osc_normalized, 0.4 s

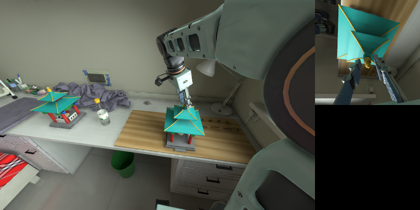R 447 77 289, 19 -33 -92, 86 51 0, 35. Base. Camera 6 148 589, 79 12 -59, 15 -99 0

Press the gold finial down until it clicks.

[0.005, -0.002, 0.072, 0.032, 0.027, 0.002, 0.49, 0.000, 0.000, 0.000]
